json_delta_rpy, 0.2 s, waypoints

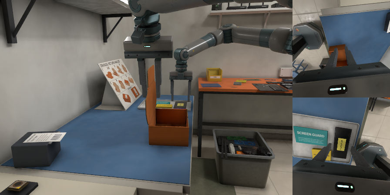R 611 -401 47, 1 0 -100, -100 3 -1, 83. L 673 268 227, 1 -31 -95, 100 3 0, 29. Base. Camera 562 947 374, 18 -96 -23, -98 -18 -2

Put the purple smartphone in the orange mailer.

{"right": {"position": {"x": 1.3, "y": -1.5, "z": -15.0}, "rotation": {"roll": -0.4, "pitch": 0.3, "yaw": 0.5}}}
